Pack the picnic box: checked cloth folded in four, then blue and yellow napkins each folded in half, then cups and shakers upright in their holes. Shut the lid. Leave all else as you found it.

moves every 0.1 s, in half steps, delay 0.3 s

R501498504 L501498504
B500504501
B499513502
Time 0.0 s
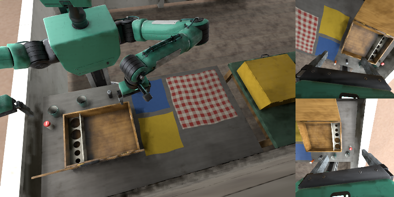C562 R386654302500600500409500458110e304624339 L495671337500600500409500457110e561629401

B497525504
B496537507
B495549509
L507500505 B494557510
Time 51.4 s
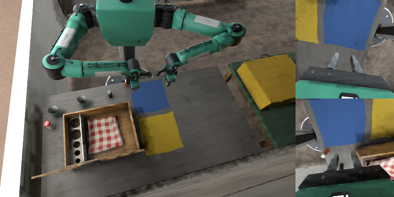C562 R491736388499600500524500403040e400666375 L545737402500600500476500597040e628661437

hold
hold
R501522504 L495522503
R507548507 L489548502500502500500
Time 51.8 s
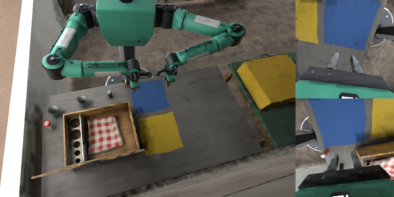C562 R491736388499600500524500403040e400666375 L544737402500600500476500597040e628661437

R510570510500502498500 L486570501
R512580510 L486582501500502500500e482532464
R510588512498502500500 L485588503e482536464
R508588512498502500500 L487586504e482538466
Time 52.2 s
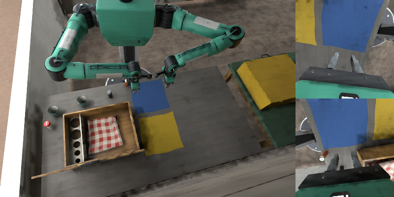C562 R492743389500600500524500403040e401669375 L543744402500600500476500597040e627663435

R504580509 L491580504
R501568504 L495568503
R498550502 L498550502
R498532502 L498532500
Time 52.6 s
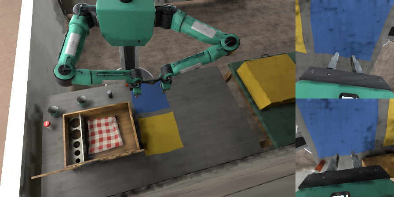C562 R495760391500600500523500403040e406681375 L541761402500600501477499597040e623671427

R498516502 L498514502
hold
L499504504500500500497
L500502502500500500490
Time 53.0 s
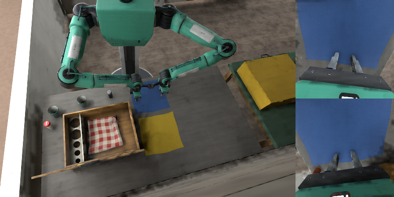C562 R495772391500600500523500403040e407688375 L541773402500600500477500597040e621677424

L499502504502500500490
L500502502502500500509
hold
L500504502500500500500
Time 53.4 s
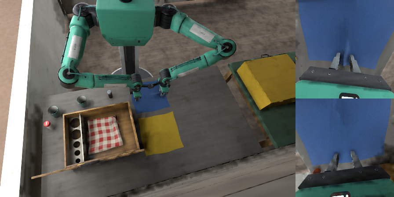C562 R495772391500600500523500403040e408689375 L541773402500600500477500597031e621677425

hold
hold
hold
R500500502
